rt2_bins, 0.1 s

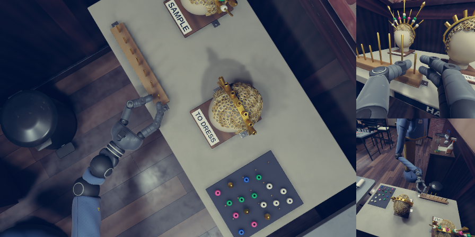R 762 -660 63, 77 -64 0, -64 -77 1, 17, tips 0 -21 176, 15 19 178, -15 19 178. Base. Camera 575 -757 1520, 9 1 -100, -2 -100 -1

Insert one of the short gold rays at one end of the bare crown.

0 132 125 128 128 128 127 226 128 128 128 128 128 128 128 128 128 128 128 128
